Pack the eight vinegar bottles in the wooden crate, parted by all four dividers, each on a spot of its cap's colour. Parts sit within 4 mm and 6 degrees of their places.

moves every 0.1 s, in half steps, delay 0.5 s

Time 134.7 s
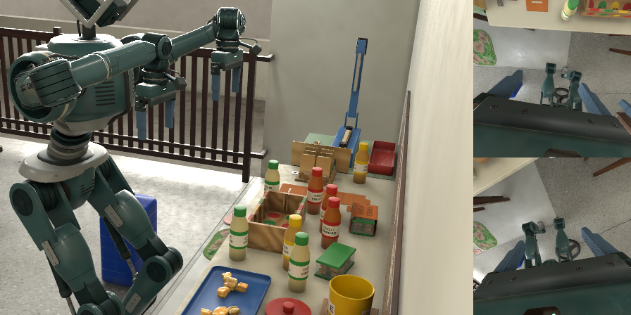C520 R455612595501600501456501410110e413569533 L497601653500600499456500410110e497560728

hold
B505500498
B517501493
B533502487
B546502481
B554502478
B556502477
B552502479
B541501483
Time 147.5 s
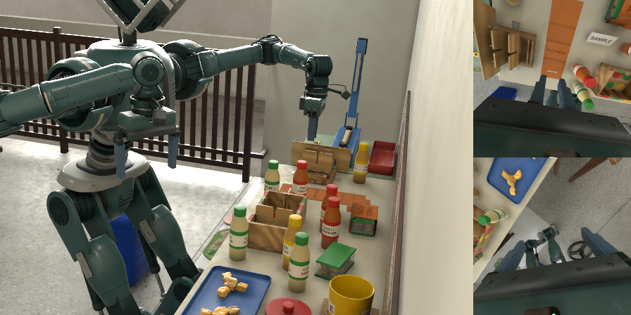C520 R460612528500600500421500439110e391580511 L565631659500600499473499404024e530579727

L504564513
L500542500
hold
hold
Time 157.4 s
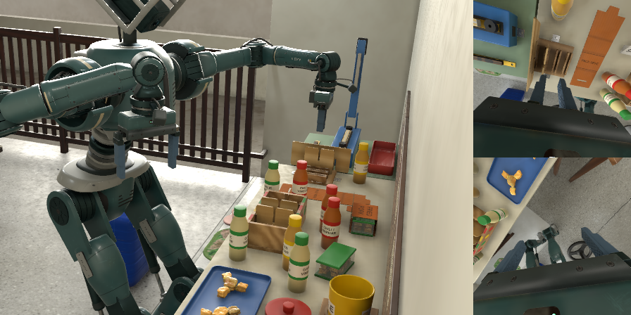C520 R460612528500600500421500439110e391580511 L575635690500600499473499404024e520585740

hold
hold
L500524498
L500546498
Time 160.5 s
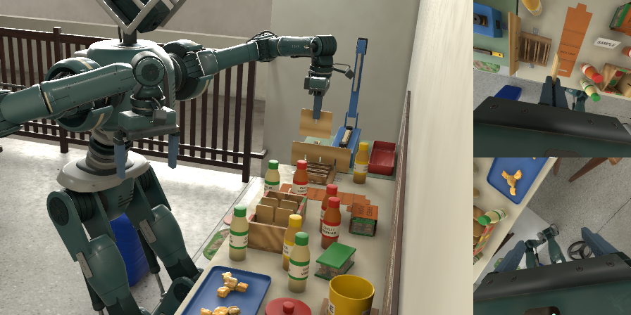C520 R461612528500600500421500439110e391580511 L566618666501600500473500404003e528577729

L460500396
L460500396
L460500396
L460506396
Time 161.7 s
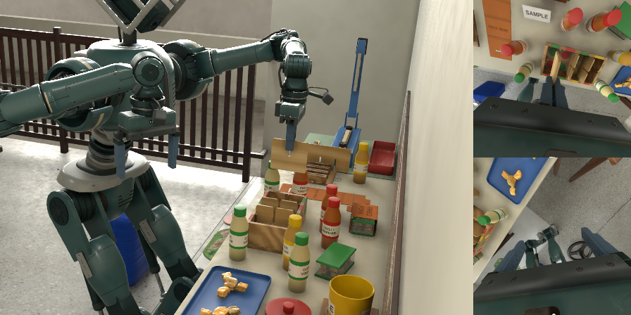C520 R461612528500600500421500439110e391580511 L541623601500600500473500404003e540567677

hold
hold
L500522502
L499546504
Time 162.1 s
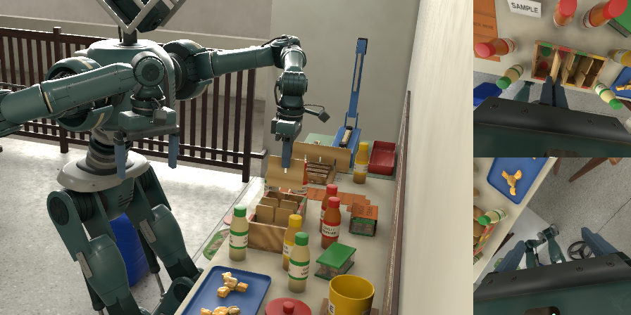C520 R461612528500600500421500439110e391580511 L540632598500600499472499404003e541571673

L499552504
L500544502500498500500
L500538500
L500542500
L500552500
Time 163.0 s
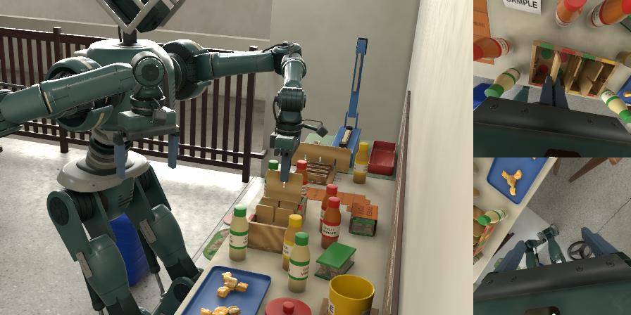C520 R461612528500600500421500439110e391580511 L540643598500600499473499404003e542576673

hold
hold
L500500500500500500515
hold
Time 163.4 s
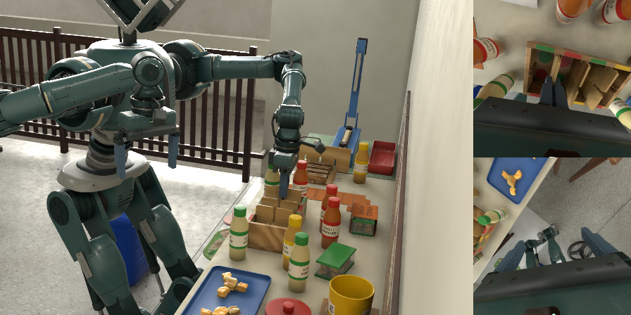C520 R461612528500600500421500439110e391580511 L540655598500600499473499404003e542583671

hold
hold
hold
hold
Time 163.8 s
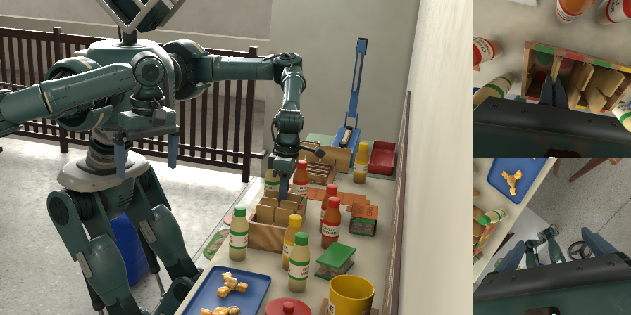C520 R461612528500600500421500439110e391580511 L540656598500600499473499404003e542583671

hold
hold
L500496500500500500506
L500470500e498478500
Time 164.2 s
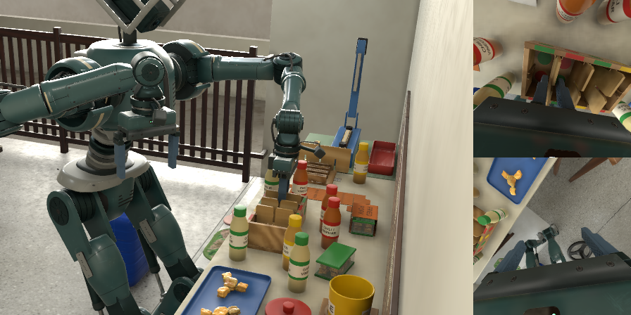C520 R461612528500600500421500439110e391580511 L540656598500600499473499404018e542583671

L500440500
L500412500
L501400506
L511408530
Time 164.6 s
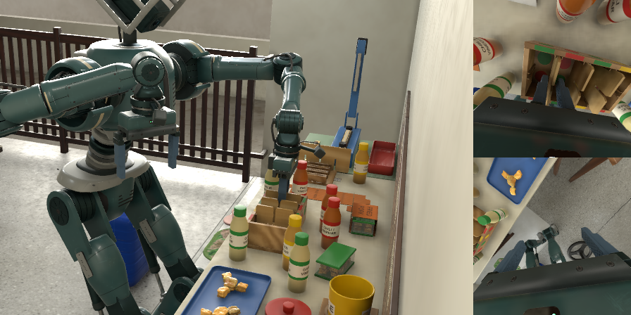C520 R461612528500600500421500439110e391580511 L540656598500600499473499404018e542583671

L519432560
L526464587502500500500
L530488602e497498597
L533500609e491506606
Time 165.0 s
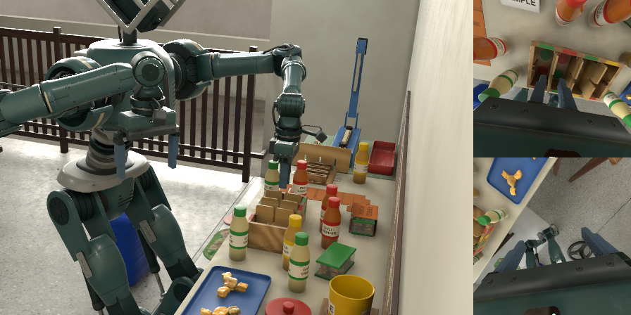C520 R461612528500600500421500439110e391580511 L540643598500600499473499404024e542577672

L533500609e483506605
L533502609
L532500606
L532502606
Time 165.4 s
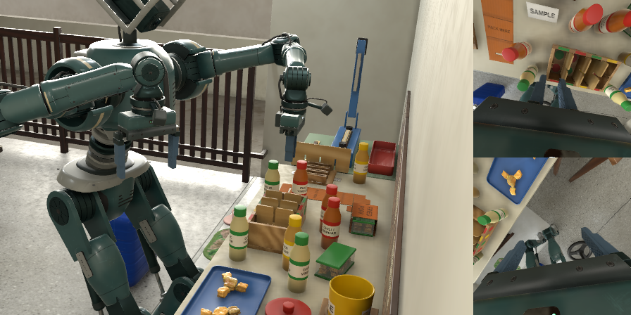C520 R461612528500600500421500439110e391580511 L544630612501600499473500404024e541571685

L532500606
L533500609
L534500607
L534502607
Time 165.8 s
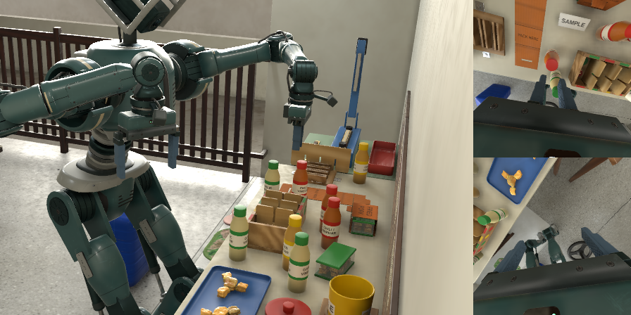C520 R461612528500600500421500439110e391580511 L551631635501600499473499404024e538573707

L533500609
L533500609
L534500607
L532502606
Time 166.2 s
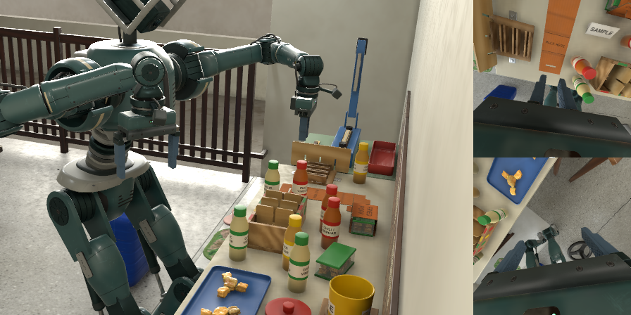C520 R461612528500600500421500439110e391580511 L558631658501600499473500404024e530578726

L532506604
L528530592
L521556570
L512570540500502500500
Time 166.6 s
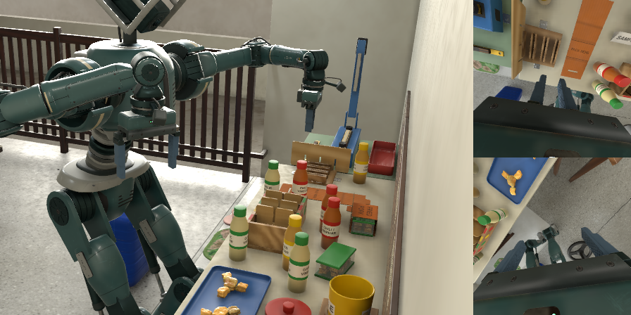C520 R461612528500600500421500439110e391580511 L565631681501600499473499404024e520584739

L504568515
L500542502
L500514498
hold
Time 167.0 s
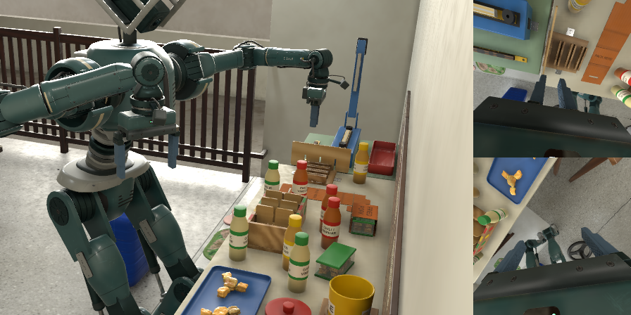C520 R460612528500600500421500439110e391580511 L571635701501600499473500404024e512589746

hold
L498524498
L498546498
L498552500
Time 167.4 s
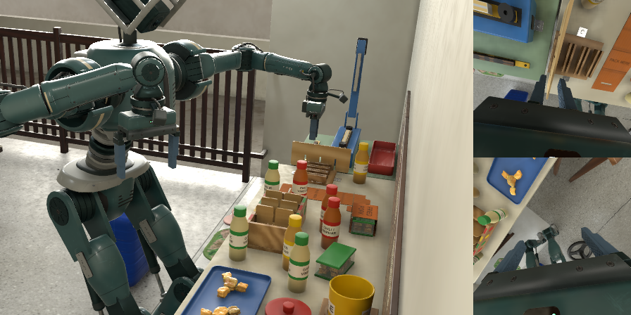C520 R461612528500600500421500439110e391580511 L572646705501600499472499404024e509590748

L500542500500498500476
L500526500
L500510500500500500500
L500502500
hold
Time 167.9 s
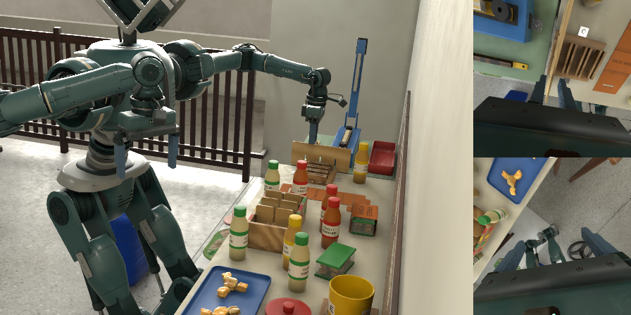C520 R461612528500600500421500439110e391580511 L572652704501600499472500404024e510590748

hold
hold
hold
L500476500
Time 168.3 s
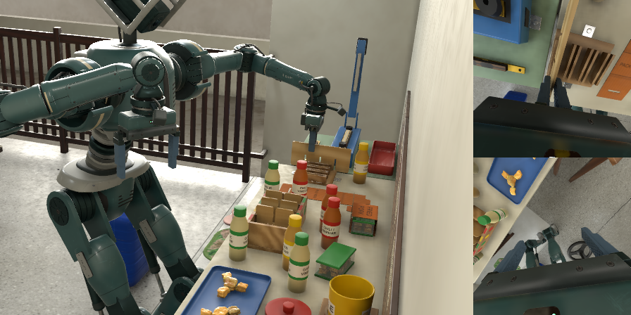C520 R461612528500600500421500439110e391580511 L572657704500600500473500404005e510590747

L500448500
L502420498
L502402498
L500392498
L497392491502498500500
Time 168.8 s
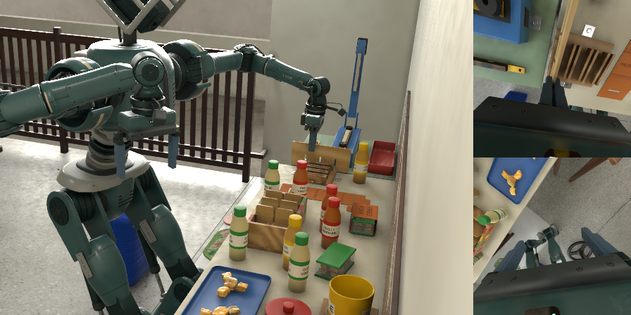C520 R461612528500600500421500439110e391580511 L572657705500600500473500404003e510590747

L491404468502490500500
L485422443500480500500
L477448419500472500500
L472474406500466500500
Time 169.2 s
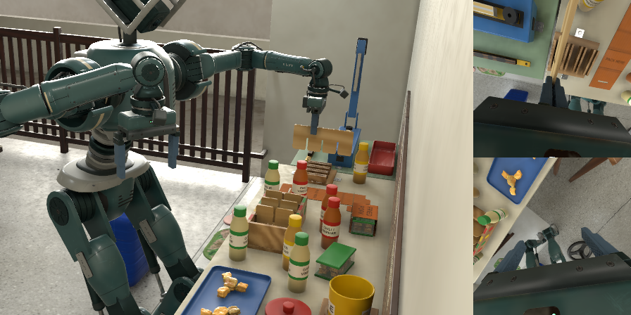C520 R461612528500600500421500439110e391580511 L572636704501600499473500404003e510589748

L469492400500464500500e536476463
L470500398500462500500
L470500398498462500500
L468502398498462500500
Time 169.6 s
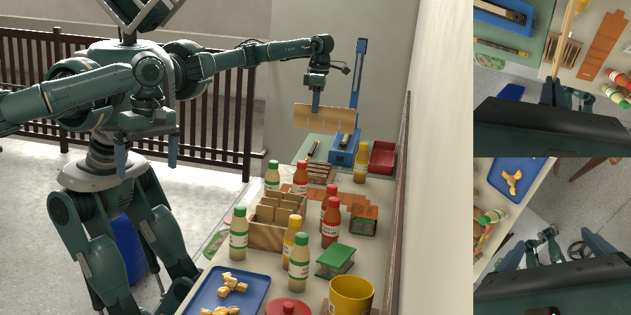C520 R461612528500600500421500439110e391580511 L569620696501600500482500402003e514587745

L470500398498462500500
L470500398500464500500
L470500396500462500500e537470431
L470500398498462500500
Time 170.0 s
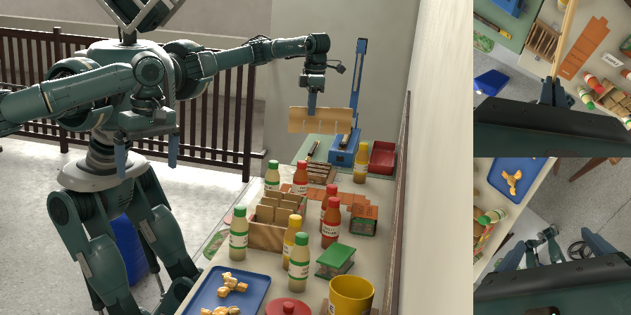C520 R461612528500600500421500439110e391580511 L563618675501600501509501400003e522582737

L470498398498462500500
L468500398500464500500
L469500400500464500500
L470500398498462498500
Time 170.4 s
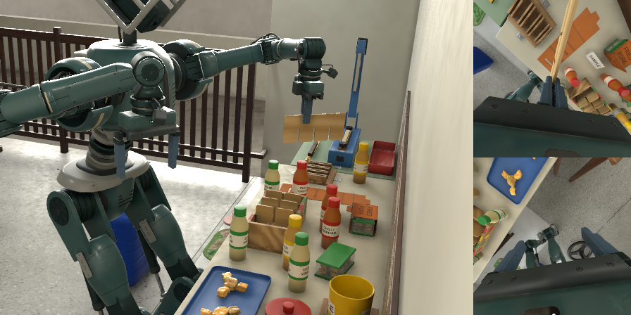C520 R461612528500600500421500439110e391580511 L557618653501600501535500406003e531578725

L470500398498462498500
L470500398500462500500e505480404
L470500398500464500500e497480402
L469500400498464498500
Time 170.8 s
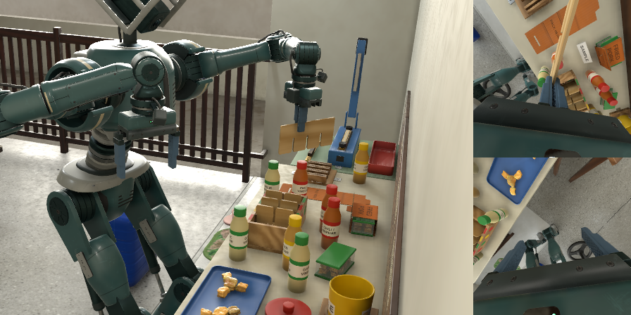C520 R461612528500600500421500439110e391580511 L549618629500600501561501421003e539572702

L469502400498464498500
L469506400498462500500
L471524404500464500500
L475542417500468500500
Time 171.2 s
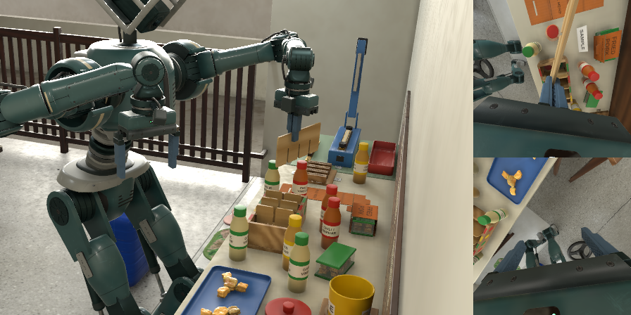C520 R461612528500600500421500439110e391580511 L544618610500600501578500438003e541569687

L485558445498480500500
L492562472
L499542492
hold
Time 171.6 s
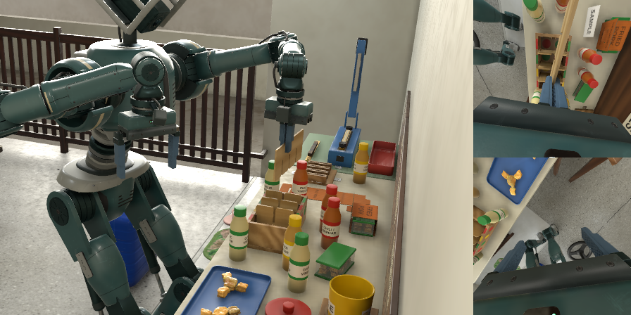C520 R461612528500600500421500439110e391580511 L537619589500600501592500461003e538567666

hold
hold
hold
L498514502
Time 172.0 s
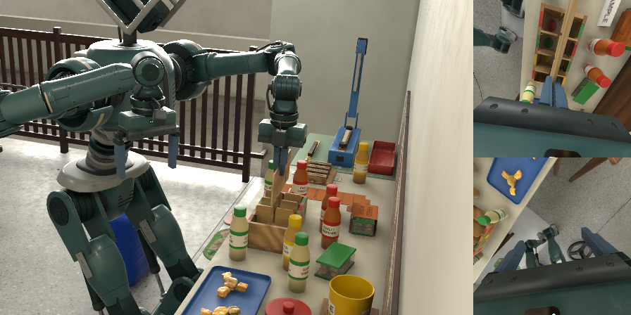C520 R461612528500600500421500439110e391580511 L534631578500600500596500473003e535573653

L498528502
L500536502
L500538500
L500552502
L500564500e501522494
L498570500e501528494
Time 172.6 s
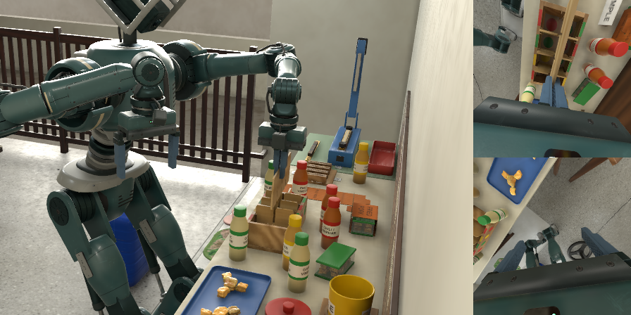C520 R461612528500600500421500439110e391580511 L534632578500600500596500472003e536574653

L499570504
L499552504
L500534502
L500518502
